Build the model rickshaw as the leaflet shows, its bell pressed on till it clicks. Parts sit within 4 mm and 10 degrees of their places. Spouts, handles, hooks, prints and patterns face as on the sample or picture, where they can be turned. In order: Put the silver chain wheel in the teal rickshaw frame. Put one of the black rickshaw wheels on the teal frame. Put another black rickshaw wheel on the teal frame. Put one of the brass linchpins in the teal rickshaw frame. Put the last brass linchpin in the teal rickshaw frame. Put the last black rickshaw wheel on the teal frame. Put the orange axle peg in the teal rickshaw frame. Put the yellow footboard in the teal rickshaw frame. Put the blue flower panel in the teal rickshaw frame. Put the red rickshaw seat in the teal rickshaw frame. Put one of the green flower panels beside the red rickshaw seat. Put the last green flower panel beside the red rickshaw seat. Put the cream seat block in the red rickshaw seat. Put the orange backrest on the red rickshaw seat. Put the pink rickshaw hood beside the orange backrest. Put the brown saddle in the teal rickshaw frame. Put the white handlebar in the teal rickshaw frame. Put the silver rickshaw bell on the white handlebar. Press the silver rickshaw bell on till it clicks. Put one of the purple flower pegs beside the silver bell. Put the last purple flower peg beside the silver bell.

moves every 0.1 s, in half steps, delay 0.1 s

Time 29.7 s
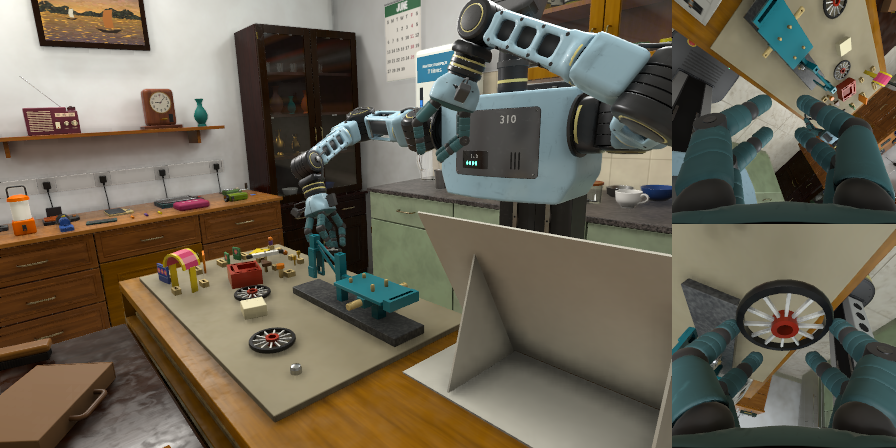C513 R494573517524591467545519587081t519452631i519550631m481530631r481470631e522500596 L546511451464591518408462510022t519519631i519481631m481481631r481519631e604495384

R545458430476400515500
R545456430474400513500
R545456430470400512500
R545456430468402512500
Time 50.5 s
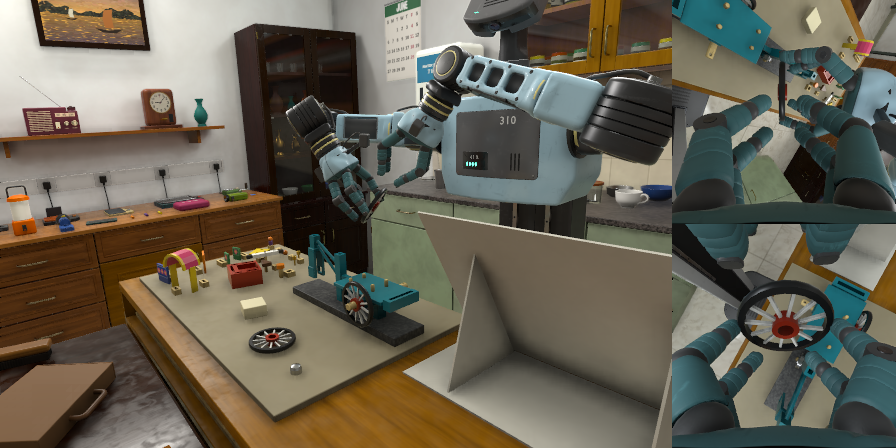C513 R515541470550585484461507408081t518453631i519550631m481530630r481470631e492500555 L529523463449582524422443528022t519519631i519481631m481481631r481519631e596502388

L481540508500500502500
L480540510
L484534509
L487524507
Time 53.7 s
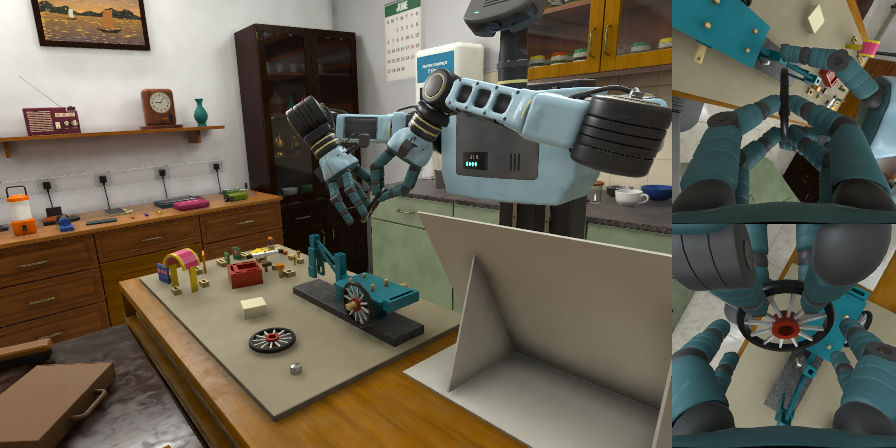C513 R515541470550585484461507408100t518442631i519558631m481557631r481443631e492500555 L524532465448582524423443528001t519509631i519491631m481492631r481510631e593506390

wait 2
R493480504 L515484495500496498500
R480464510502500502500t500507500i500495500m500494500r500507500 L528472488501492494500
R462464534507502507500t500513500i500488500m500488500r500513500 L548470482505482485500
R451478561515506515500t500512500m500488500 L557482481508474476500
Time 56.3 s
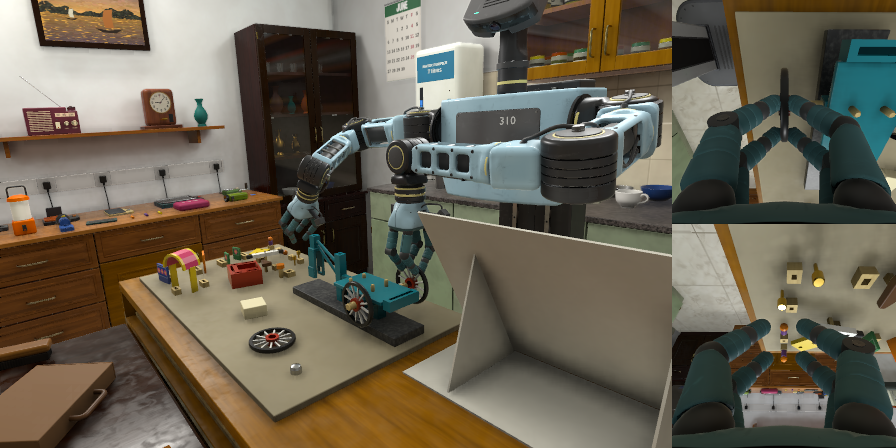C513 R468575552468585542421501438023t518480631i519519631m481520631r481481631e520507595 L536570456500600500420500440001t519509631i519491631m481492631r481510631e585516398

R501506504
hold
Lt500486493
hold
hold
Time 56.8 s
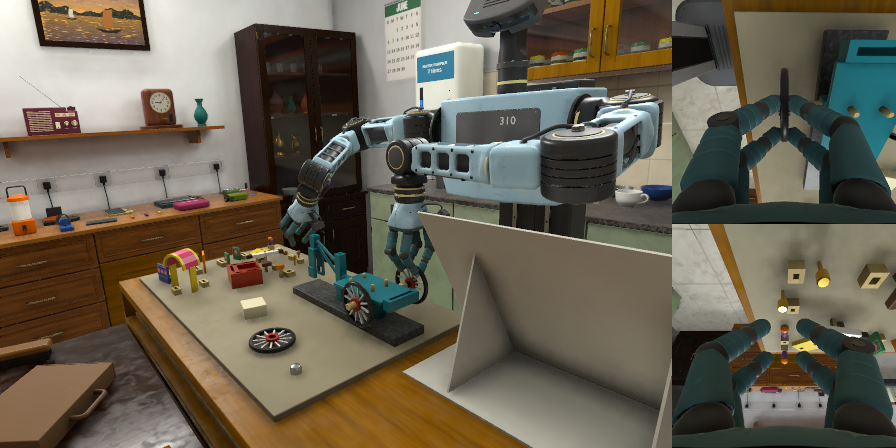C513 R467577553467585542421500438023t518480631i519519631m481520631r481481631e520507595 L536570456500600500420500439001t519509630i519491631m481492631r481510631e585516398

L502500498
L497500496502502500500
L493498493
L490498492
L490498492
L492500491
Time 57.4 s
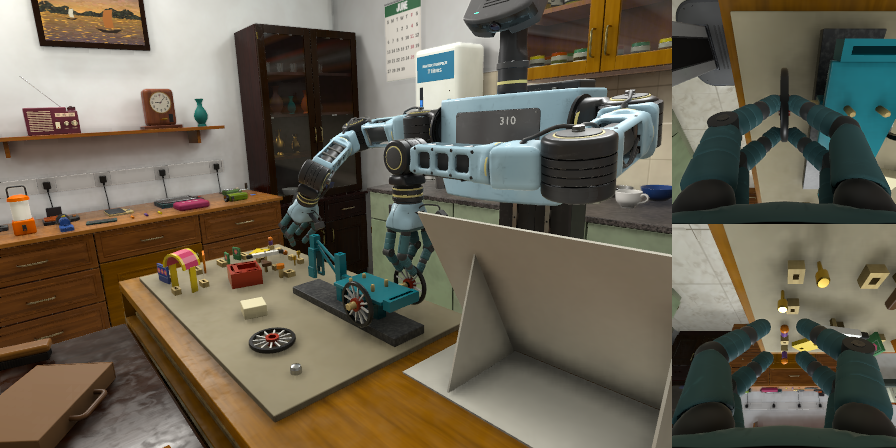C513 R467577553467585542421500438023t518480631i519519631m481520631r481481631e520507595 L535569456500600500420500440001t519509630i519491631m481492631r481510631e585516398

L492500491
L492498491
L492498491
L490498492
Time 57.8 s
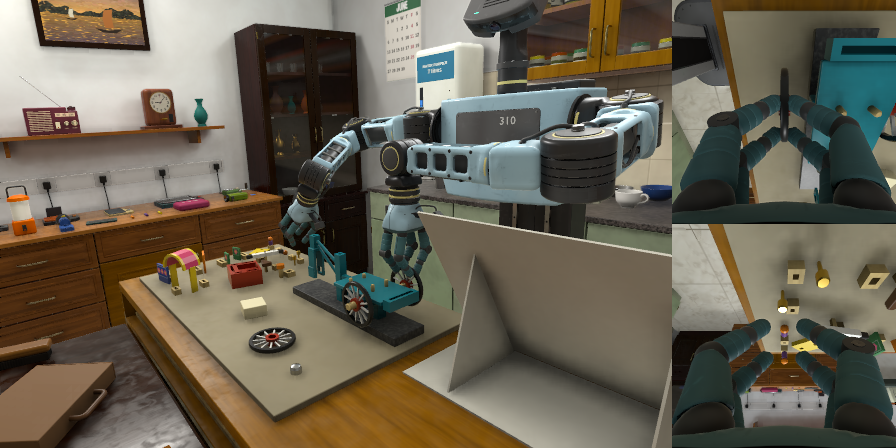C513 R467577553467585542421500438023t518480631i519519631m481520631r481481631e520507595 L533570454500600500420501440001t519509630i519491631m481492631r481510631e585516398

L490500492
L490500492
L492498491
L492498491
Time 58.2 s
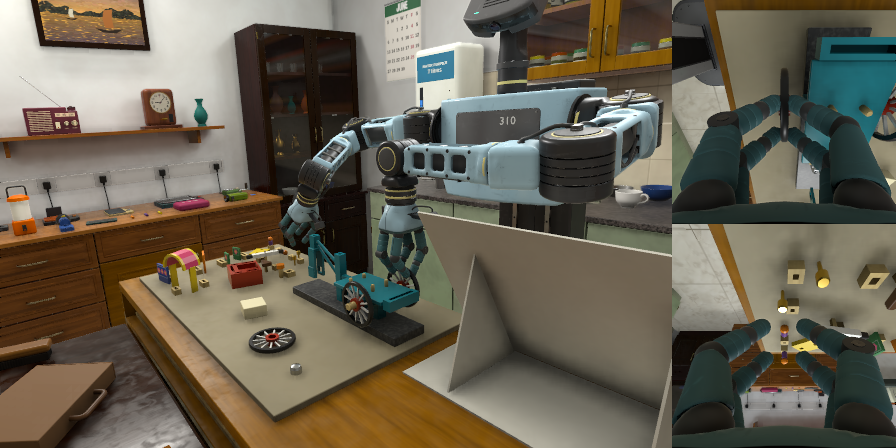C513 R467577553467585542421500438023t518480631i519519631m481520631r481481631e520507595 L531570453500600500420501440001t519509630i519491631m481492631r481510631e584515398

L492498491
L492500491
L492500491
hold
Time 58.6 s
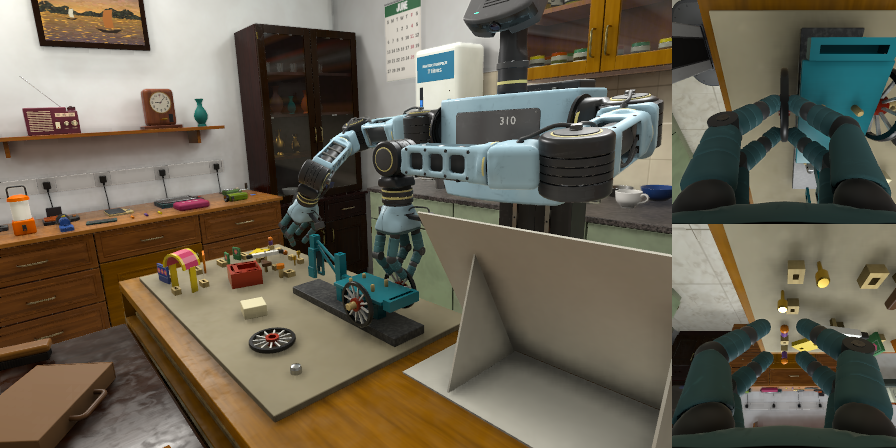C513 R467577553467585542421500438023t518480631i519519631m481520631r481481631e520507595 L529570452500600500420501440001t519509630i519491631m481492631r481510631e584515398

hold
L502498500
hold
hold
hold
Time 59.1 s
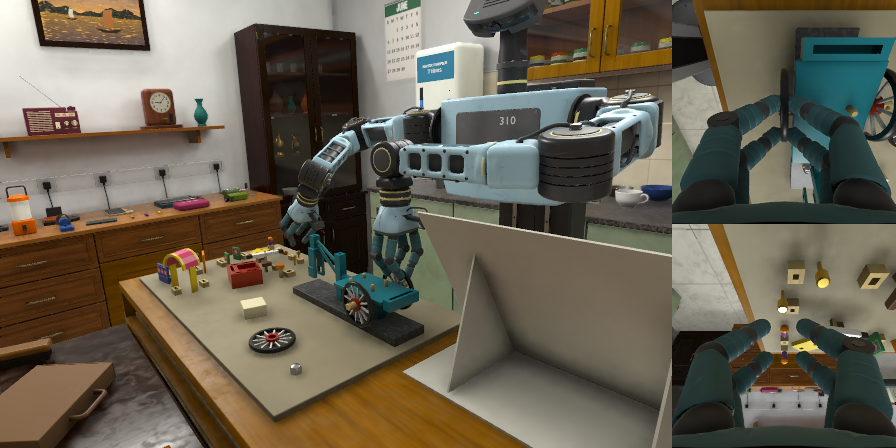C513 R467577553467585542421500438023t518480631i519519631m481520631r481481631e520507595 L528570451500600500420500440001t519509630i519491631m481492631r481510631e584515398

Lt500489495i500520489m500519489r500482491
Lt500496498i500508496m500508496r500493497
Lt500501500i500499500m500499500r500501500
Lt500503500i500497500m500497500r500503500
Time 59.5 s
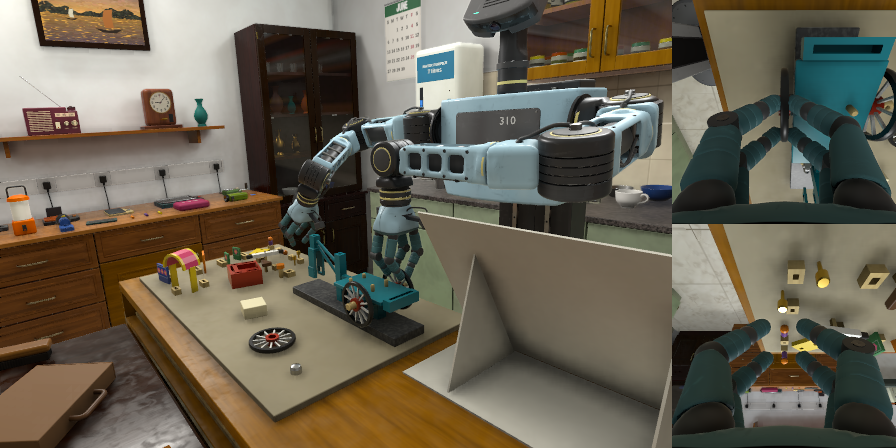C513 R467577553467585542421500438023t518480631i519519631m481520631r481481631e520507595 L528570451500600500420500440002t519510631i519491631m481491631r481510631e584515398

Lt500504500i500495500m500495500r500505500
Lt500505500i500494500m500494500r500505500
Lr500503500
Lt500502500i500497500
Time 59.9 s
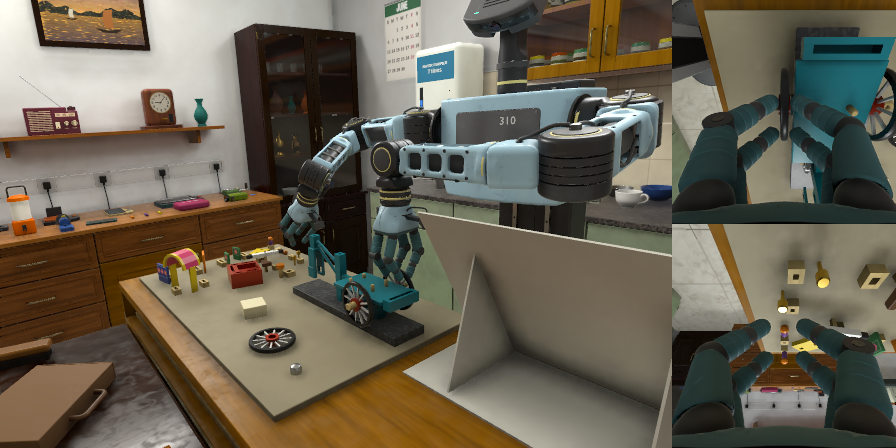C513 R467577553467585542421500438023t518480631i519519631m481520631r481481631e520507595 L528570451500600500420500440011t519514631i519486631m481487631r481514631e584515398

Li500499500m500499500
hold
hold
hold
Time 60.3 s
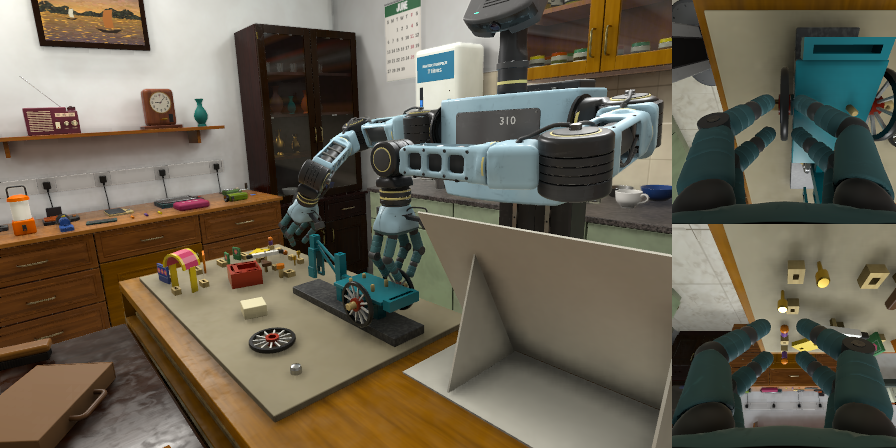C513 R467577553467585542421500438023t518480631i519519631m481520631r481481631e520507595 L528570451500600500420500440016t519516631i519484631m481484631r481516631e584515398

R501512504 L504478499
R499526506 L508454498500498500500t500506500i500494500m500494500r500507500
R498536509 L525432493500486500500t500518500i500482500m500482500r500518500
R498536509 L547420489500472498500t500529500i500471500m500471500r500529500
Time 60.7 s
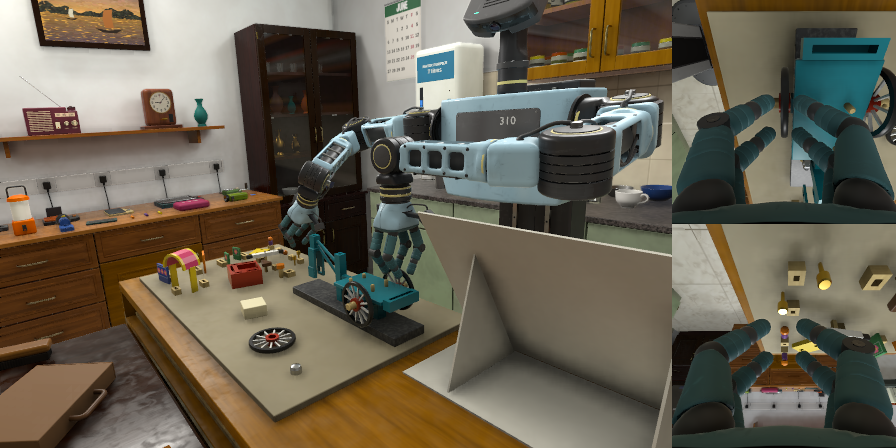C513 R467578554467585542421500438023t518480631i519519631m481520631r481481631e520507595 L528567451500600500420500440018t519517631i519483631m481483631r481517631e584514398

R497530507 L570418482499460496500t500534500i500464500m500464500r500536500
R501520506t500506500i500495500m500495500r500504500 L586420479499454494500t500531500i500468500m500467500r500533500
R501512504e500500498 L595424477497450495500t500520500i500476499m500476499r500524500e549452460
Rt500506500i500495500r500504500 L599426476497450495500t500512499i500486498m500486498r500514498e555440461
